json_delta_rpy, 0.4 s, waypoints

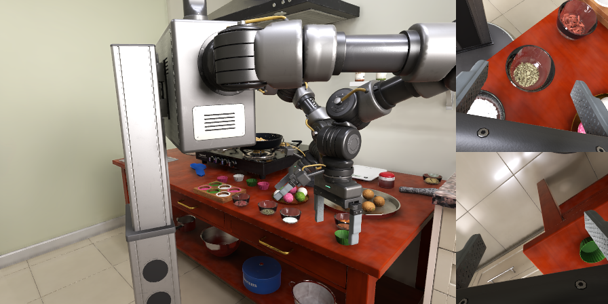R 301 -250 116, 0 0 -100, 0 100 0, 110. L 336 89 89, -61 36 -71, 51 86 0, 92. Base. Camera -141 -766 451, 32 92 -21, 94 -33 -4

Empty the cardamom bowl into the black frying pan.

{"right": {"position": {"x": -0.1, "y": -0.1, "z": 0.0}}, "left": {"position": {"x": -3.7, "y": 3.5, "z": -7.7}, "rotation": {"roll": -0.1, "pitch": -0.1, "yaw": -0.1}}}
